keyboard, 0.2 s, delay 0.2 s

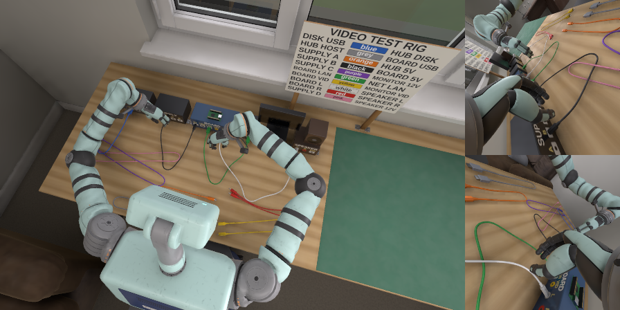R -64 948 426, 0 100 6, -100 0 2, 20, tips 13 23 105, 20 55 105, 5 56 105. L -304 942 529, 2 100 5, -96 0 29, 20, tips 13 -23 105, 20 -56 105, 5 -56 106. Base. Camera 1792, -1 93 38, 100 1 0

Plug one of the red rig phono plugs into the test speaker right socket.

R> d17 f5 s50 k1 q16
